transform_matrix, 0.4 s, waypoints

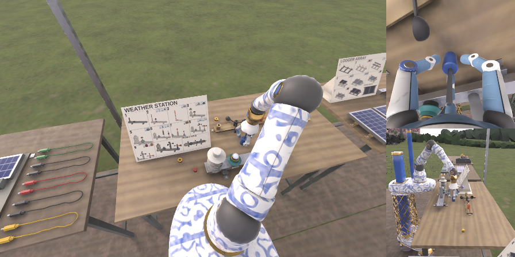R 440 -279 44, 0 1 -100, -79 -61 0, 46, tips 0 -31 147, 27 15 146, -27 16 147. Base. Head -14 50. Camera 14 132 756, 62 -16 -77, -25 -97 0
matrix: 0.608 -0.794 -0.003 0.440 -0.794 -0.608 0.010 -0.279 -0.010 -0.004 -1.000 0.044; gripper: 0.046; thumb: 0.000 -0.031 0.147; index: 0.027 0.015 0.146; middle: -0.027 0.016 0.147
base: 0.000 0.000 0.000
head: -0.248 0.878

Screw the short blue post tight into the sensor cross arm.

matrix: 0.608 -0.794 -0.002 0.439 -0.794 -0.608 0.009 -0.279 -0.008 -0.004 -1.000 0.044; gripper: 0.037; thumb: 0.000 -0.026 0.147; index: 0.023 0.013 0.146; middle: -0.023 0.013 0.147
head: -0.245 0.879
